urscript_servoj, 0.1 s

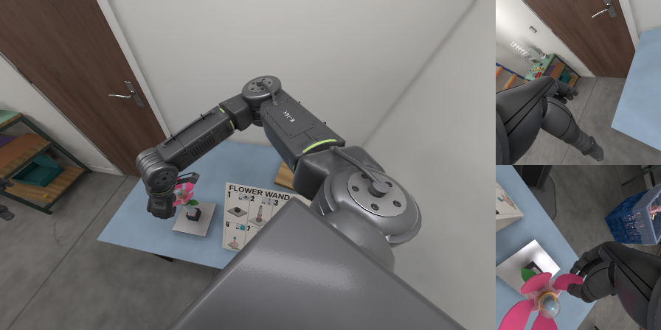R joints 88 31 -104 114 77 -62 -48, 439 -43 253, 50 -22 -83, -49 72 -49, 13, tips 12 28 104, 20 53 105, 5 54 105, -8 35 47, -18 34 43. L joints 114 49 -110 105 73 -65 61, 575 198 425, 0 0 -100, -100 0 0, 81, tips 13 10 103, 18 -89 104, 3 -90 105, -11 -90 102, -24 -88 86. Torso joints 837. Base. Head -44 51. Camera 109 -52 741, 44 -44 -78, -70 -72 0
servoj([1.5329, 0.5443, -1.8090, 1.9967, 1.3383, -1.0840, -0.8307]) # right
rq_move(215) # right
set_thumb([0.012, 0.028, 0.104]) # right
set_index([0.020, 0.053, 0.105]) # right
set_middle([0.005, 0.054, 0.105]) # right
set_ring([-0.008, 0.035, 0.047]) # right
set_little([-0.018, 0.034, 0.043]) # right
servoj([1.9977, 0.8569, -1.9141, 1.8359, 1.2735, -1.1285, 1.0720]) # left
rq_move(0) # left
set_thumb([0.013, 0.010, 0.103]) # left
set_index([0.018, -0.089, 0.104]) # left
set_middle([0.003, -0.090, 0.105]) # left
set_ring([-0.011, -0.090, 0.102]) # left
set_little([-0.024, -0.088, 0.086]) # left
set_torso([0.837])
set_base([0.000, 0.000, 0.0000])
set_head([-0.7738, 0.8973])

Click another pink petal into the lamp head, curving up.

servoj([1.5549, 0.5412, -1.7915, 2.0318, 1.3536, -1.1099, -0.7975]) # right
rq_move(190) # right
set_thumb([0.012, 0.023, 0.104]) # right
set_index([0.020, 0.056, 0.105]) # right
set_middle([0.006, 0.056, 0.105]) # right
set_ring([-0.008, 0.034, 0.050]) # right
set_little([-0.018, 0.034, 0.046]) # right
set_base([0.000, 0.000, -0.0005])
